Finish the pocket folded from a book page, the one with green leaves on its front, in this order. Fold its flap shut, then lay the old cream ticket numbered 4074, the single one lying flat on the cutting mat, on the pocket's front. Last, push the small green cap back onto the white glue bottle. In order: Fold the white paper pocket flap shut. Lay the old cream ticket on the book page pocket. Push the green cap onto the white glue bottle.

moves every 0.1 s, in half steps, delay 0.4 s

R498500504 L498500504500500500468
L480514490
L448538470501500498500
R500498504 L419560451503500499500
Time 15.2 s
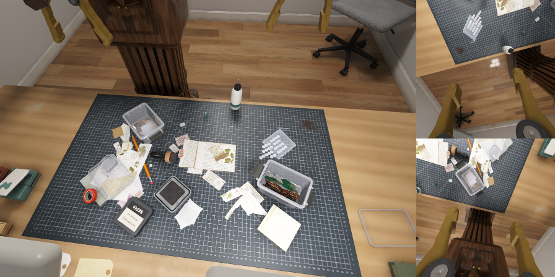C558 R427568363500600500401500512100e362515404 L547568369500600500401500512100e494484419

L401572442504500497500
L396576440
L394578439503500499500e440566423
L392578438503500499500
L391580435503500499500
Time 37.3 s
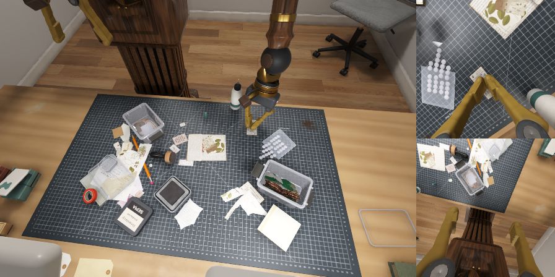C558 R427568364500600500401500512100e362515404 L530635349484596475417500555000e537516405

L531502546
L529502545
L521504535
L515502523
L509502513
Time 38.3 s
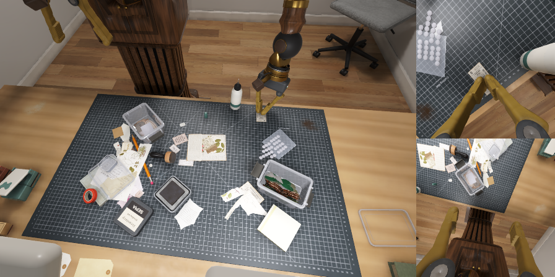C558 R427568364500600500401500512100e362515404 L540635363484596475416500554000e547515416

L485486448
L490502457
L493512474
L496514489
L500508500
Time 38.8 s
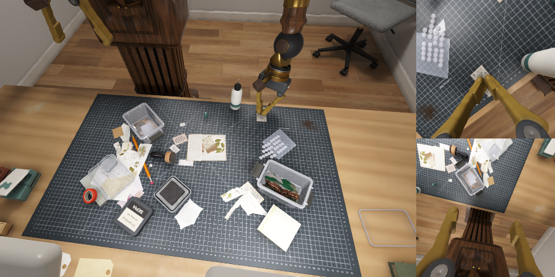C558 R427568363500600500401500512100e362515404 L539634361484596475416500554000e544514414

L503504513500498500500
L504502524
L506502534
L505504540
L507504541
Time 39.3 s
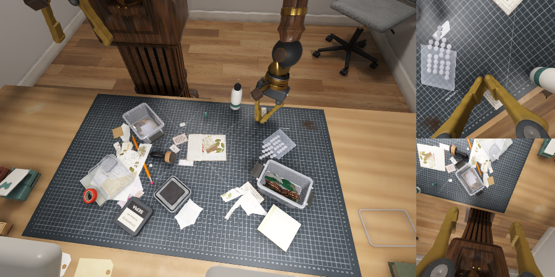C558 R427568364500600500401500512100e362515404 L538635355484596475416500554000e542516410

L507504541
L508504542
L507504539
L506504532
hold
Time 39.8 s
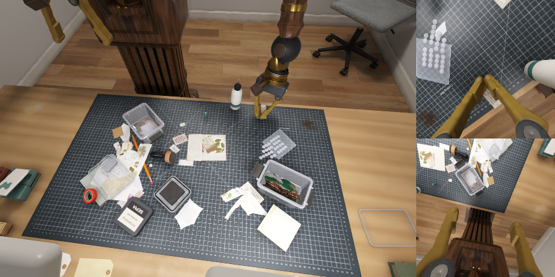C558 R427568364500600500401500512100e362515404 L538635359484595475416500554000e544515413

hold
hold
hold
L502502510
L504500511
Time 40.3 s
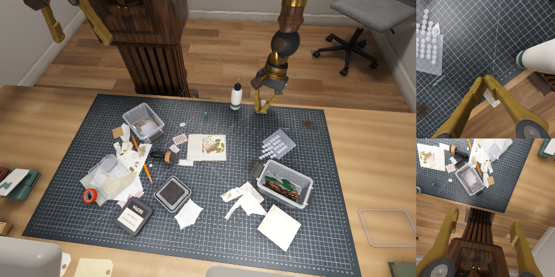C558 R427568364500600500401500512100e362515404 L539635365484596475416500554000e546514416

L502498510
L503494508
L502488505
L502480505500498500500
L504474506500496500500
L505474512501490498540
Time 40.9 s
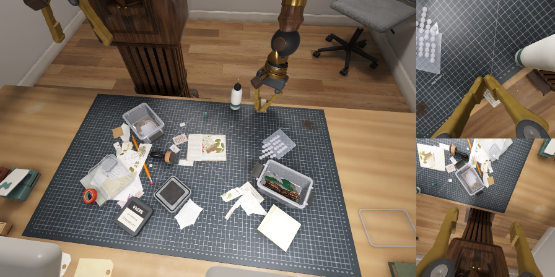C558 R427568364500600500401500512100e362515404 L539635366484596475416500554000e546514416

L508482524504480497540
L508490538506468496538
L510496547508458497500
L512498553509454495500
L514500554509454495500
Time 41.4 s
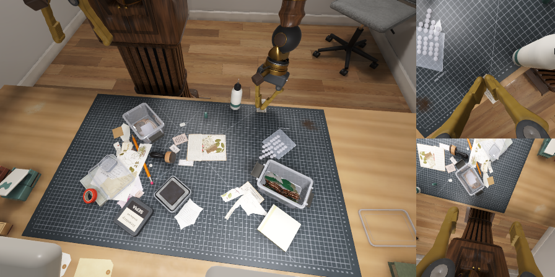C558 R427568363500600500401500512100e362515404 L539632367485596475414499552004e545511418

L513498551509456495500
L509498540508466497500
L507498526
L505498516503490499500
hold
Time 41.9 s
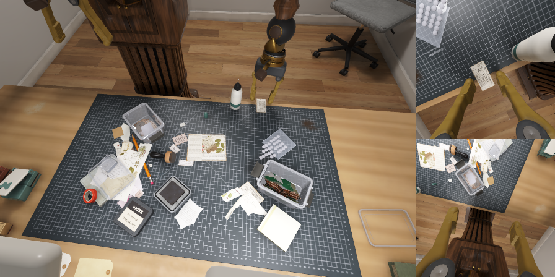C558 R427568363500600500401500512100e362515404 L541631375493597477404500528042e541507418

hold
L503498504
hold
hold
hold
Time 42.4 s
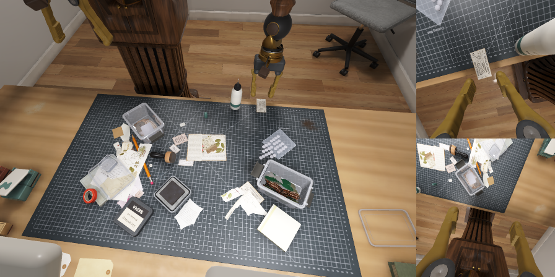C558 R427568363500600500401500512100e362515404 L542632379497598480401500513042e539505417

L503502504512500499500
L503508504524498496500
L502512501531498495500
L499514502531498495500
L498516504523498498500
L500516504
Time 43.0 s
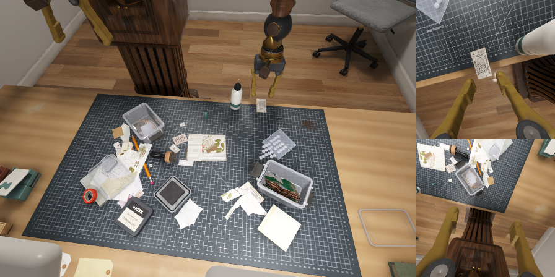C558 R427568364500600500401500512100e362515404 L542632380498598483401500513042e539505416

L501516503
L501514503
hold
hold
L503500504
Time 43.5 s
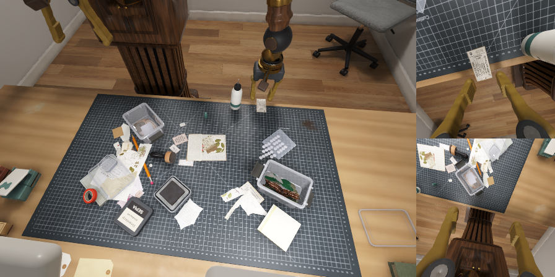C558 R427568363500600500401500512100e362515404 L542635380500600499401500511042e526508403

hold
hold
L503498504500500500489
hold
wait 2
L501498503
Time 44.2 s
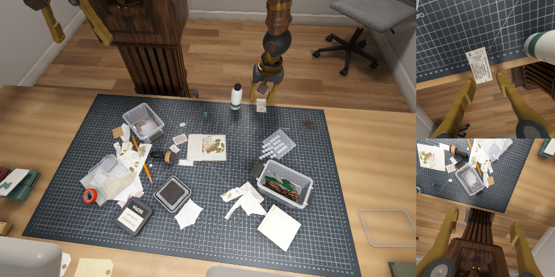C558 R427568363500600500401500512100e362515404 L542637380500600500401500511042e526510402

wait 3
L501496503
L501492503
L503486504
L503474504
L503466504
L501464503
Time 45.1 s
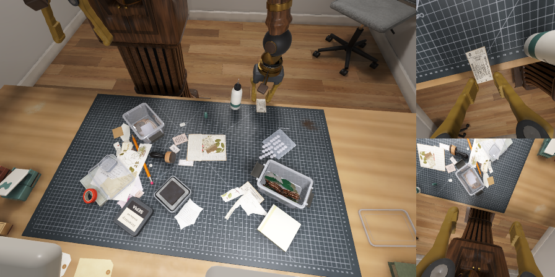C558 R427568363500600500401500512100e362515404 L542637379500600500401500511031e526510402

L501468503
L501478503
hold
hold
hold
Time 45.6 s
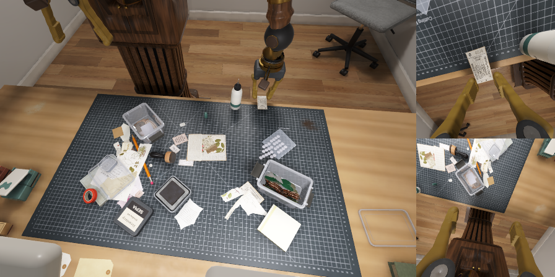C558 R427568363500600500401500512100e362515404 L542633379500600500401500511031e525506404

hold
L499480462501500498500
L495464420503498499500
L485454386503496499500e409530435
L474456376504494500500
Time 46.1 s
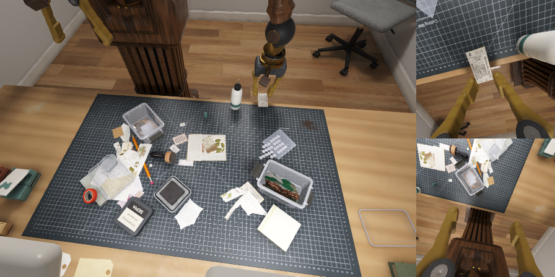C558 R427568363500600500401500512100e362515404 L542630379500600500401500511031e523504405

L455464378504494500500
L437474384504494500500
L417486397504494500500
L404498410504492500500
L395508433
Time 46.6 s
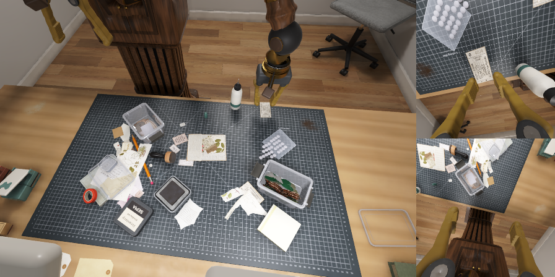C558 R427568363500600500401500512100e362515404 L540624362500600502400500509031e513505399

L388518451502494501500
L385526470502496501500
L387532485502496501500
L402528492
L421524497500498500500
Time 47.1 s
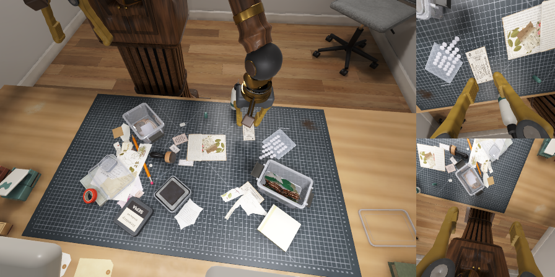C558 R427568363500600500401500512100e362515404 L523622343500600506400500504031e497512390

L451514500
hold
hold
hold
hold
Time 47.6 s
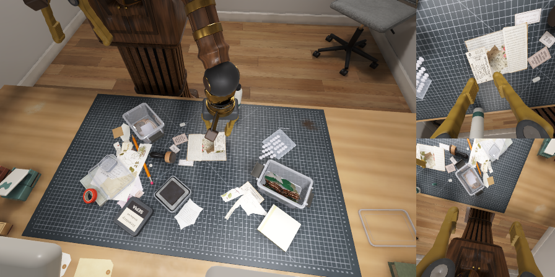C558 R427568363500600500401500512100e362515404 L503628339501600507400500502031e484517388

L501510503
L501524503
L501530503
L501526503e495550478
L500516504
L500508504500500500503
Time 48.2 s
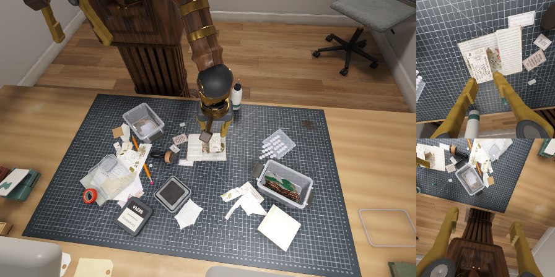C558 R427568363500600500401500512100e362515404 L501629339500600507400500502031e482518387

hold
hold
hold
L501498503499500502507
hold
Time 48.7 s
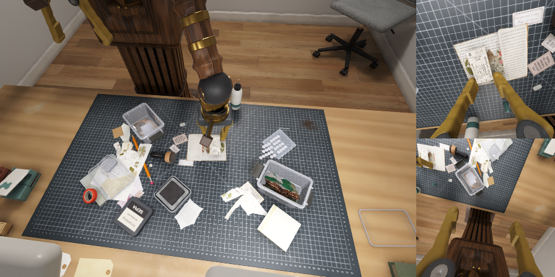C558 R427568363500600500401500512100e362515404 L501634339500600507400500502034e482521386

hold
hold
hold
hold
L500476504
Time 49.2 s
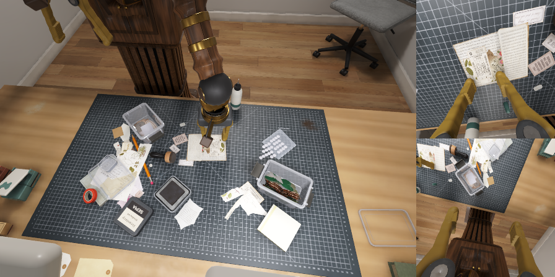C558 R427568363500600500401500512100e362515404 L501634339500600507400500502041e482521386

L500454509500500500494
L491442531501500498500
L482448558503500499494
L472466584503502499500
L469486599504502500500
L470502597504502500500
L475514583504502500500
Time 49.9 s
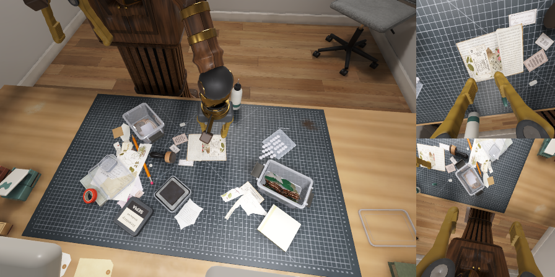C558 R427568363500600500401500512100e362515404 L501630339500600507400499502036e481517388

L482512558
L489508535
hold
hold
hold
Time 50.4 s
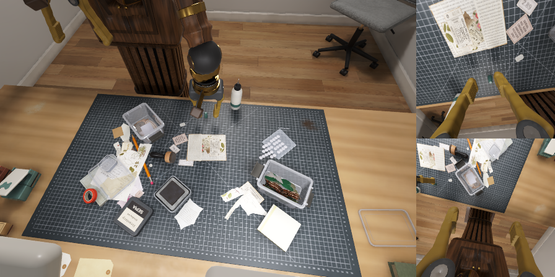C558 R427568364500600500401500512100e362515404 L495626357500600509400500503034e478507394

hold
L502512501
L503524499
L503532499
L502530501500500500494
L501522503
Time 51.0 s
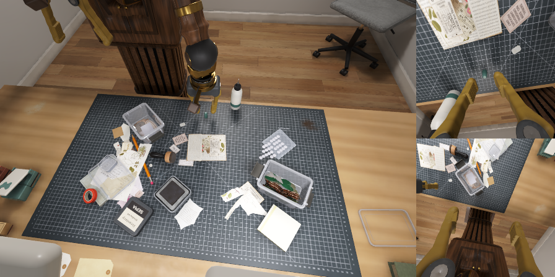C558 R427568363500600500401500512100e362515404 L494627361500599510400500504034e477507395

L501512503
hold
hold
hold
L501500503500500500484
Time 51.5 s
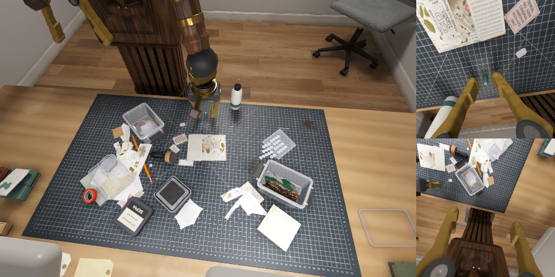C558 R427568363500600500401500512100e362515404 L494632360501599511400500504028e478511392

hold
hold
hold
L500498504500500500495
Le486524488
